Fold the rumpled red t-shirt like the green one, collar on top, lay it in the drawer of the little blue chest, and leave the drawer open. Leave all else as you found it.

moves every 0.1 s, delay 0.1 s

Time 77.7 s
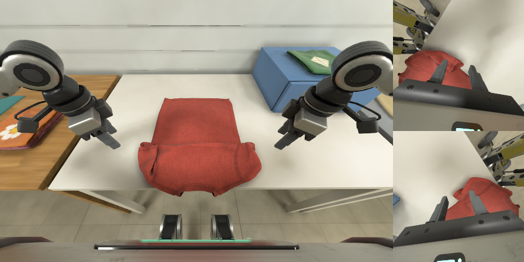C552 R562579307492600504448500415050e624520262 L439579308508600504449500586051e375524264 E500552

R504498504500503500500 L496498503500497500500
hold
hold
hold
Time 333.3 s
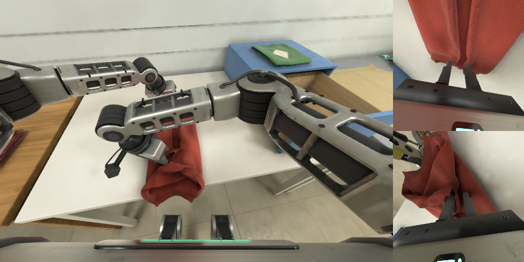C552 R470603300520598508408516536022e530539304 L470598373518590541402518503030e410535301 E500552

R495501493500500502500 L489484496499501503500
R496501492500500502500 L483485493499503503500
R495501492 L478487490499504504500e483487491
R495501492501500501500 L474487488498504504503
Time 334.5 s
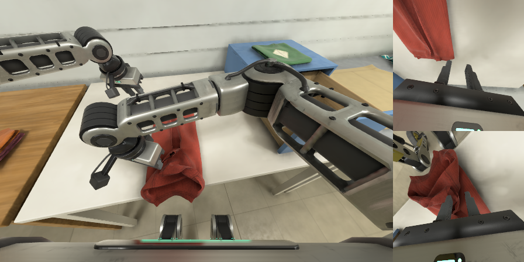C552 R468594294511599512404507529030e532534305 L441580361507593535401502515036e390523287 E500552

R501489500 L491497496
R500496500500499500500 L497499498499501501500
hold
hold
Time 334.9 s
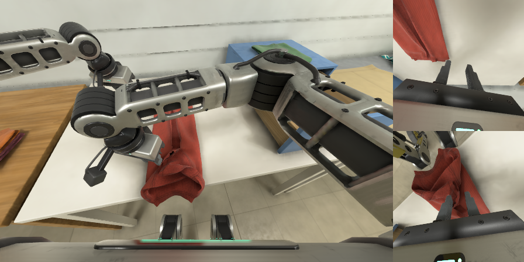C552 R468588294508599512403505525030e533532306 L436578359506594534402500518036e388523284 E500552

hold
hold
R507501502500501500500
R515503504500502501497
R521504506499502501500
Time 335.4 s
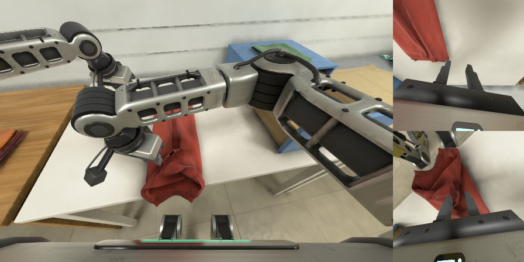C552 R469588295509599512403505525030e534532306 L436578359506594534402500518036e388523284 E500552

R524504507499502501500
R525504508499503501500e528500505
R525504508499503501497e528498504
R522505507499502501500e524502502
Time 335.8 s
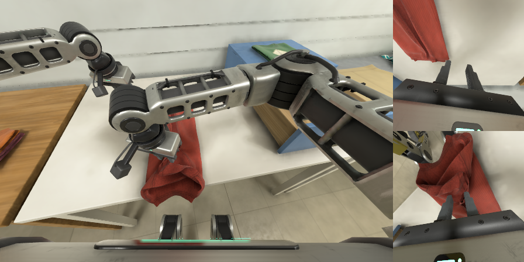C552 R479590298507599511404504529027e545533308 L436578359506594534402500518036e388523284 E500552

R518506505499502500500e520504501
R511511503499501500500
R504516502
R501519501
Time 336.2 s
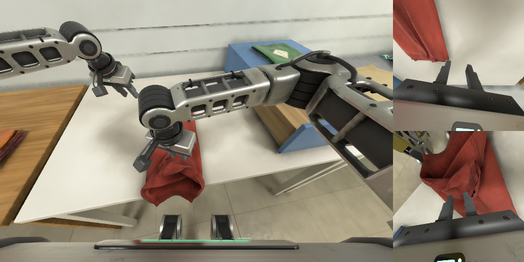C552 R487593300506599509405503531024e554534309 L436578359506594534402500518036e388523284 E500552

R501520501
R502518502
R500515502
R496509502
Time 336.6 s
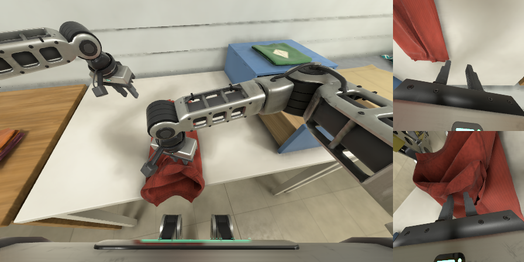C552 R487601300506599509405503531024e554539308 L436578359506594534402500518036e388523284 E500552

R492504503
R488501504
R485500505
R484500505
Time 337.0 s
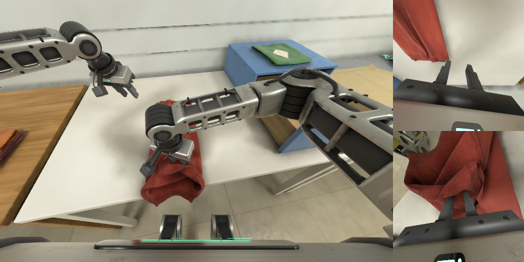C552 R484604302506599509405503531024e551540308 L436578359506594534402500518036e388523284 E500552

R483501505
R483501505
R485500505
R487500504
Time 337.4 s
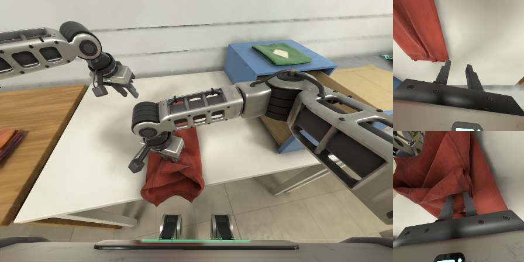C552 R477604304507599509405504531024e545541307 L436578359506594534402500518036e388523284 E500552

R490499503
R496495500500498500500e497495500
R502489496500495501503e503491502
R506485493500493501500e507491503
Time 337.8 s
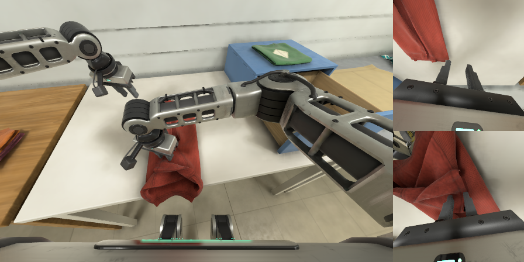C552 R473604305506599509405504530024e541540307 L436578359506594534402500518036e388523284 E500552

R507482493499492501500e508491503
R507483492499491501500e510491503
R507487491499491501500
R508499490499492501500
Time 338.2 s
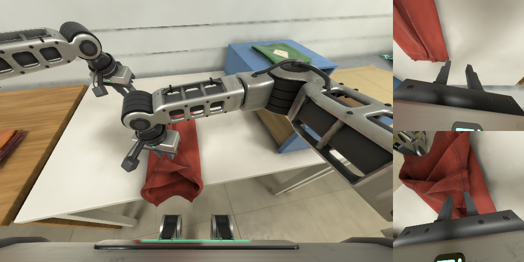C552 R476596302504600509402502518027e545536308 L436578359506594534402500518036e388523284 E500552

R509510488499492501500
R509518487499492500500
R509521487499492500500
R509519489499493501500
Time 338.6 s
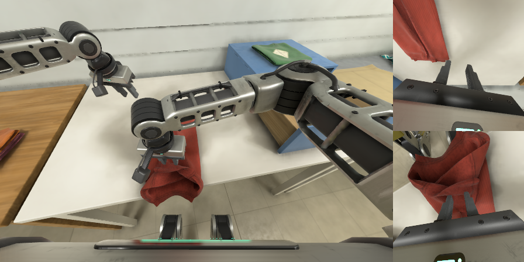C552 R479599297501600508400501506027e549538308 L436578359506594534402500518036e388523284 E500552

R510514492499493501500
R510500496500492500500
R510487500500493500500
R511480502500493500500
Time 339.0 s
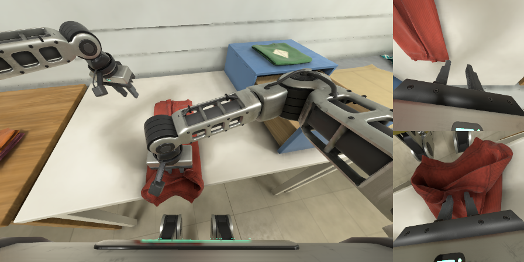C552 R483604293500600507400500494027e553540308 L436578359506594534402500518036e388523284 E500552

R512482502500493500500
R512493502500494500500
R512506502500495500500
R512515502500495500500
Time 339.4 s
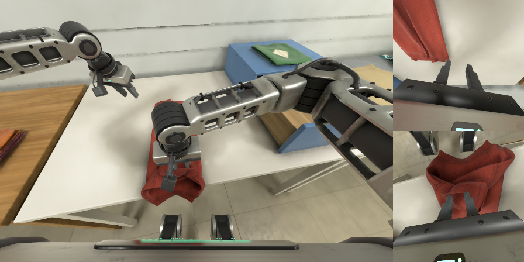C552 R488598294499600507401500484027e559536309 L436578359506594534402500518036e388523284 E500552

R512517501500495499500e511503499
R511515501500495500500
R510511501500494500503
R508501502500492500500
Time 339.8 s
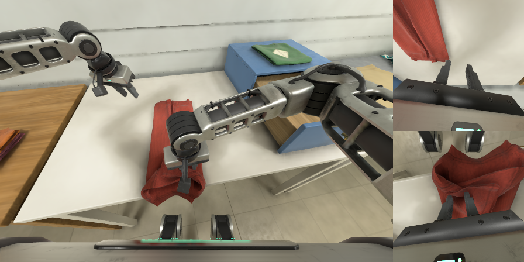C552 R493604295498600507403500477027e564538308 L436578359506594534402500518036e388523284 E500552

R506491502500491500500
R504491501500494500497
hold
hold
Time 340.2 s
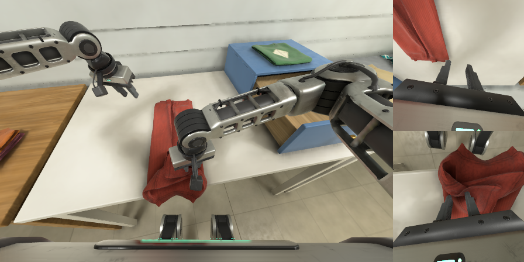C552 R496603295497600507406500466027e567537308 L436578359506594534402500518036e388523284 E500552

hold
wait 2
R502489502500494500504
R504479503500488500505
R505475503500487500500
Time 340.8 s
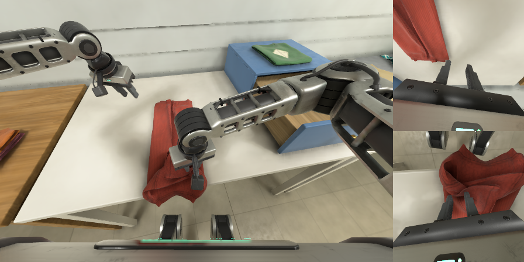C552 R497601296497600507407500463031e568535308 L436578359506594534402500518036e388523284 E500552

R504475502500487499500
R503478502500489500500
R503484502500492500500
R502491501500495500500
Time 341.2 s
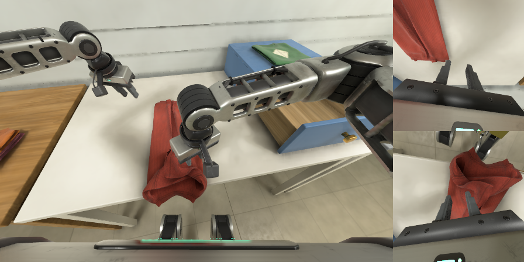C552 R498590297496600506416500446032e571529307 L436578359506594534402500518036e388523284 E500552

hold
hold
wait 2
B500500502
B500500511
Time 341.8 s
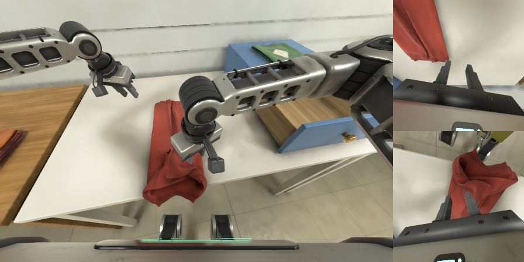C552 R499588297496600506418500442032e572528307 L436578359506594534402500518036e388523284 E500552

B500500527
L499500500 B500500540
R499500500 B500500541
L499500500 B500500529
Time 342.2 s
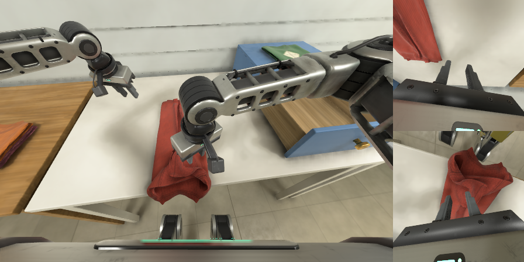C552 R499588297496600506418500442032e572528307 L436578359506594534402500518036e388523284 E500552

hold
R501500500 L502500500
hold
hold
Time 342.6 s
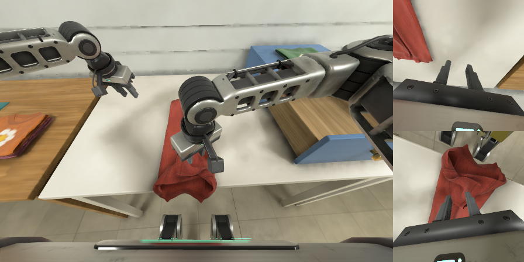C552 R499588297496600506418500442032e572528307 L436578359506594534402500518036e388523284 E500552

hold
R503499508501499501503 L503501502500502500500
R506497516501498502504 L506502505500504499500
R508496522502497502500 L508503506501505499500
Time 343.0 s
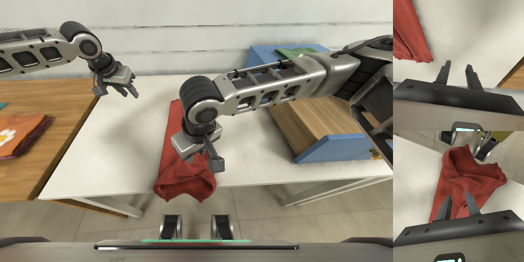C552 R499588298495600506419500442036e573528307 L437578359507594534402500519036e388523285 E500552

R510495525502497502500 L509504507501506499503
R511495529503497503500 L510504508501508499500
R512495532503496504500 L511504509501508499500
R512494534503495504500 L512505510501509499500
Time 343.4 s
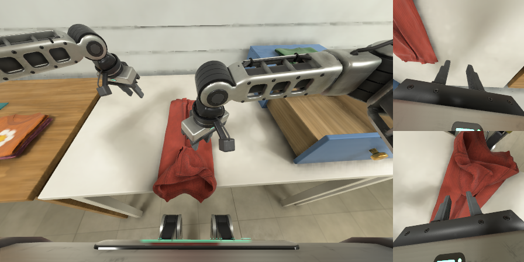C552 R503586309491599509421499438036e580527305 L441580362511593534404501528039e390524287 E500552

R512494535503495503503 L513505510501510498500
R512494536503496503500 L514505511501510498500
R511495536503496504500e511499495 L514506511501510498500
R509496535504496504500e508498496 L516506511501511498500
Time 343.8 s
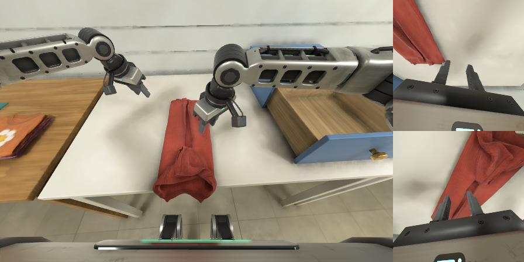C552 R509583324485598513426497433039e588528302 L446582367518593533409503542039e394526290 E500552

R508497534504496504500 L515506512501511498503
R505500532503496504500 L515506512501511498500
R502503532503496504500 L515506512501511499500
R500505534503495504503 L515507511502511499500
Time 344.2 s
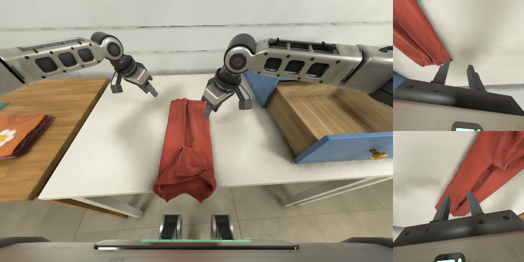C552 R512582339478596516430496428039e590528300 L453585372526592530417505556042e399529295 E500552

R500506535503495504500 L515506511502511498500
R500507535503496504500 L515506511501511498500
R500507536503496504500 L515506511501510498500
R500508535503496504500 L514506511501510498500
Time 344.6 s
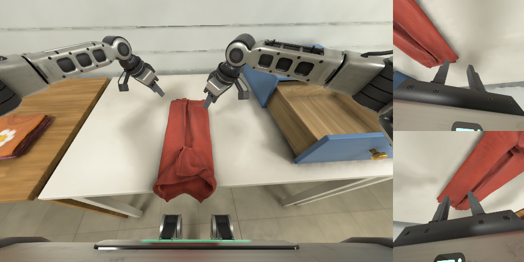C552 R512585354471594518436495423042e587532302 L460587376533590527428506569042e406532299 E500552

R500508534503496504500 L513506510501509499503
R500508533503496504503e483506506 L512504509501509499500
R500508532503496504500e481505506 L511504508501508499500
R500507529503496504500 L510504508501507499500
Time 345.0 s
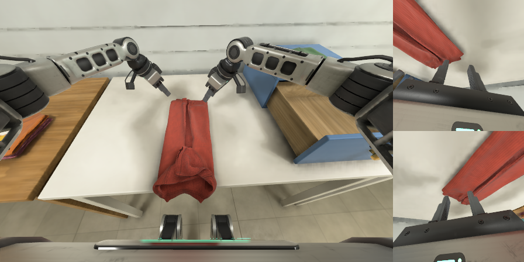C552 R513588369464591519441494419045e580536304 L465590381539589523439506579045e414535303 E500552

R500506525502497503500 L510504507501507499500
R500505521502497502500 L508503506501506499500
R500504517502498502500 L506502505501505499500
R500503510 L503502503
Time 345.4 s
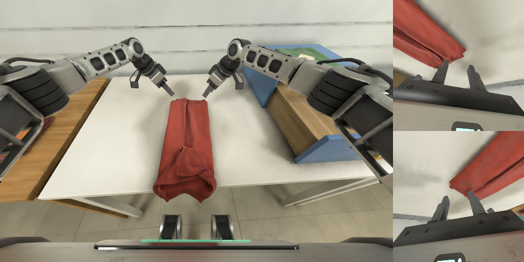C552 R513591380459589520446494416045e571538307 L470591384543588520448506585045e421537306 E500552

hold
R500500501500500500500
hold
hold
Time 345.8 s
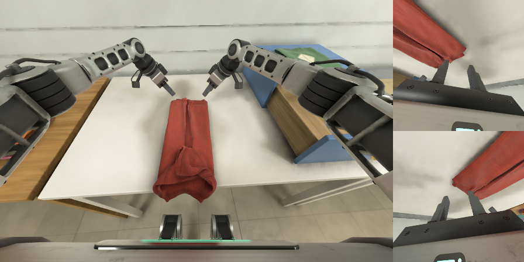C552 R513592383457588520447494416045e568539307 L470592385543588519450506586045e423538306 E500552

R499503500 L500503500
R499508500500500500503 L501508501
R499512500 L501512501
R499514500 L501514501
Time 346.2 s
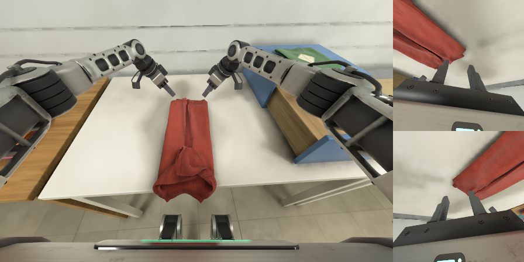C552 R512593383457588520447494416048e567540307 L471594385543588519450506586045e424538306 E500552

R498516501 L501515502
R498516501 L501516502
R498516501 L501516502
R498515500 L501515501
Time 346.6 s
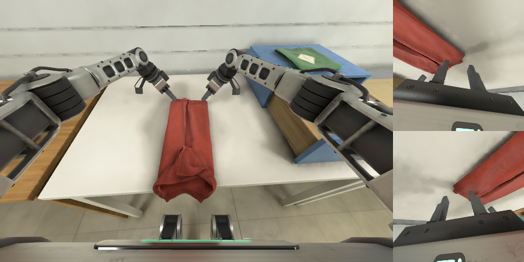C552 R512600383457588520447494416048e564543307 L471600385543588519450506586045e427542306 E500552

R498512500 L501512501
R499509500 L501509501
R499505500
L500502500
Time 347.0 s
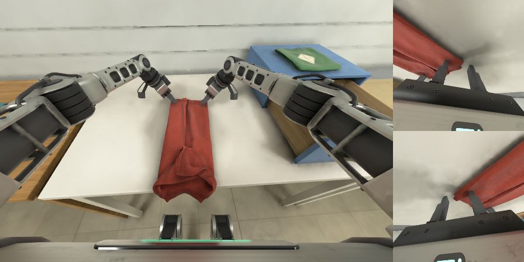C552 R511605384457588520447494416048e562546307 L471605386543588519450506586045e430544307 E500552

hold
hold
R500500499500500500494 L500500499500500500494
R499500498500500500487 L501500498500500500488
R498500497 L502500497
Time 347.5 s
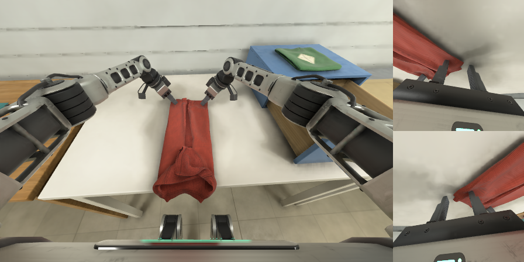C552 R511606383457588520447494415044e562546307 L472606386543588519450506586039e430545306 E500552

R498500497500500500493 L502500497499500500493
R498500497 L501500497e497495500
R498500497500500500493 L502500497500500500494e495496500
R499500497 L501500497
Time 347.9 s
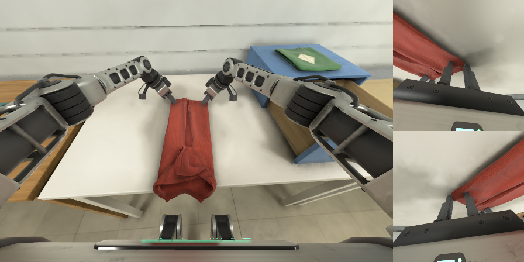C552 R510606382457588520447494416028e563546306 L472606384543588518450507586026e428544306 E500552

R498500497500500500493 L502500498500500500493
R498500497 L502500498
R498500497500500500495 L502500497500500500496
R498500497 L501500497
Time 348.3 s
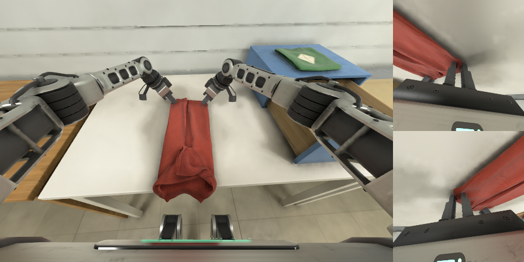C552 R509606381457588520447494416014e565546306 L473606383543588519450506586013e427544306 E500552

R498500497500500500495 L502500497500500500495
R498500497 L502500497
R499501498 L501500498
L500500499
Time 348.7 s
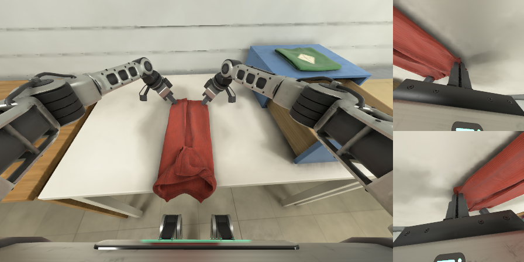C552 R508606380457588521447494416003e566546306 L474606382543588519450506586003e425544306 E500552

R499500499
hold
R500500500
hold
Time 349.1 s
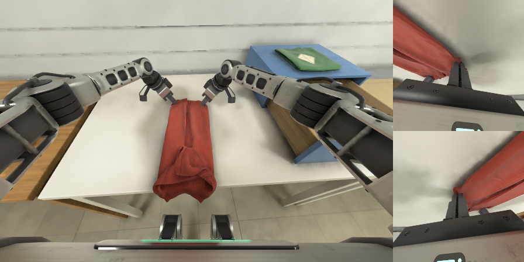C552 R508606379457588520447494416003e567547306 L474606382543588519450506586003e424544305 E500552

hold
R500496500500499499500 L501496499500501500500
R500491499500498499500e501491503 L500491499500502501500
R499487499500497499500 L499487499500502501500
R500485499500497499500 L500485498500503501500
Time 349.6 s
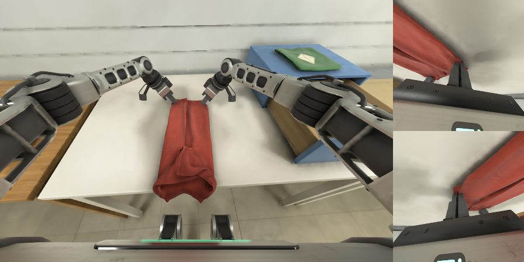C552 R508604379458589520448494415003e567545306 L474604381543588518451506587003e424543305 E500552

R500484498500497499500 L500484498500504502500
R500484498500497498500 L500484498500503502500
R500486499500497498500 L500486499500502501500
R500489499 L499489499500502501500
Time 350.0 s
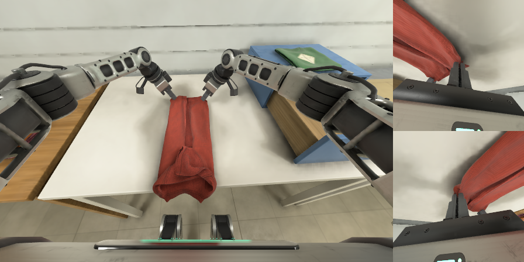C552 R508597378459589518452495413003e567541307 L474597381542589516455505589003e423539306 E500552

R500495499499499500500
L500498500
hold
R500500500
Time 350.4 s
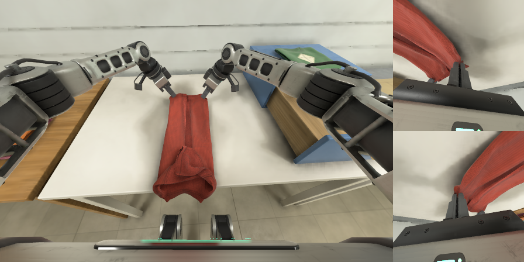C552 R508594378459590516454495412003e567540307 L474594380541590516456504590003e422538306 E500552

hold
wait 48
R500494497501498499500 L500495496500502501500
R500489493502497498500 L500489493501503502500
R501484490503496497500 L500484490503504502500
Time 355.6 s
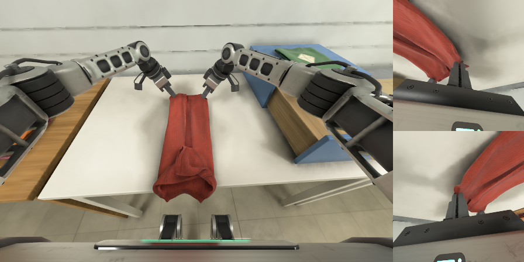C552 R508593377459590516454496411002e568539307 L474593380541590515457504590003e422537306 E500552

R500482489503495497500 L500482488503505503500
R500481488502494497500 L500480487503505503500
R500480488502495497500 L500480487503505503500e486485495
R500481487503495497500 L500481487503505503500
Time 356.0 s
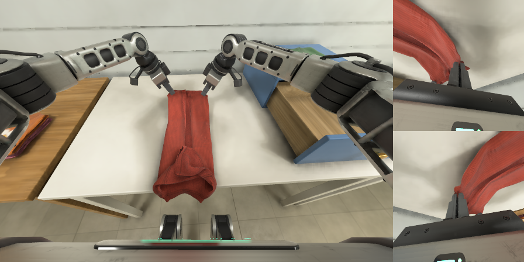C552 R508586373462591517461501408003e573535307 L474586375538591517463499593003e415533304 E500552

R500482486504494497500 L500482486503505503500
R500483485504495497500e511487498 L500483485503505503500
R500482485503495497500 L500483484503505502500
R500483485503495498500 L500483484504506502500
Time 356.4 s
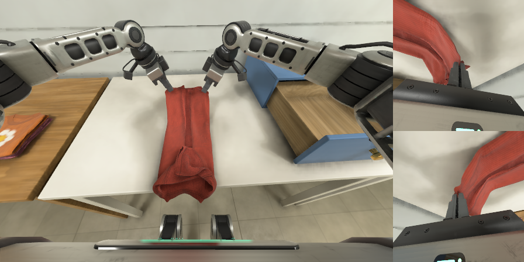C552 R508578367465592520468508406003e578531305 L474578369535592518470492595003e410528302 E500552

R500484486503495498500 L500484485504505503500
R499486486504495497500 L500485486504504503500
R500487486504496497500 L500486486504504502500
R500488487504496498500 L500488485504504502500
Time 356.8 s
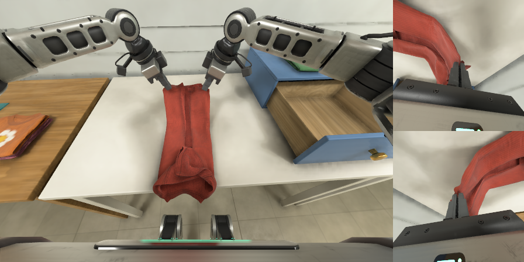C552 R508571361467592522476514404003e582527304 L474571362533592522478485596003e405524299 E500552

R500488487504497498500 L500489486504503502500
R500490489504497498500 L500490488504503502500
R500493491503498498500 L500492491503503502500
R500496495501499499500 L500496495
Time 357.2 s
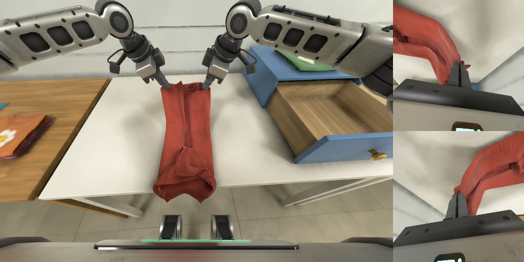C552 R508566355469591526481521404003e586524303 L474566356532591526483479596003e401522296 E500552

hold
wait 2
L500500500
B499500500
R500500500501500500500 B492500500
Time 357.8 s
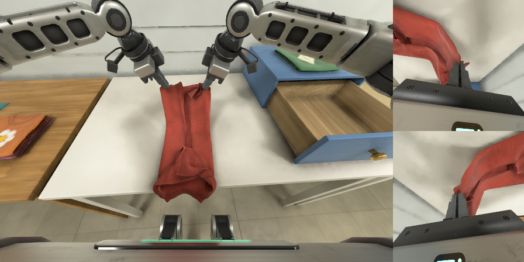C552 R508565354470591527482522404003e586523302 L473565355531591526485477596003e400521295 E500552

R500500500 B480500500
B466500500
B454500500
B445500500
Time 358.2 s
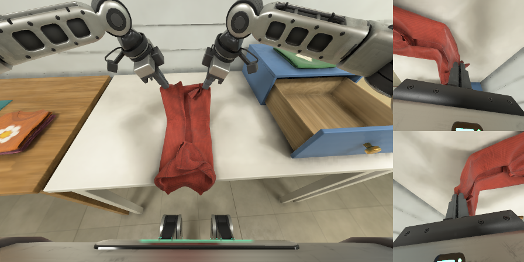C552 R508565354469591527482523404003e586523302 L473565355531591526485478596003e400521295 E500552

B440500500
B440500500
B445500500
B452500500
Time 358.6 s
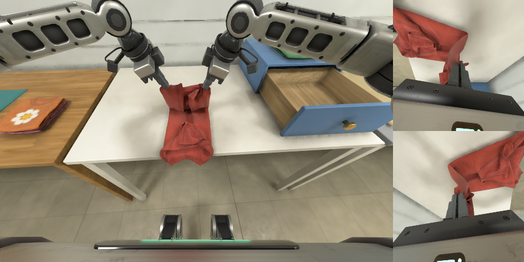C552 R508565354469591528482523404003e586523302 L474565355531591526485477596003e400521296 E500552

B462500500
B475500500
B490500500
hold
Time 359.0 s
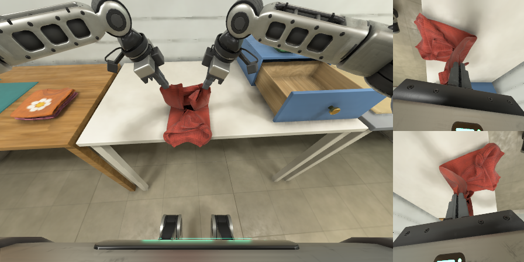C551 R508565354469591528482523404003e586523303 L473565355531591527485477596003e400521296 E500552

hold
hold
hold
hold
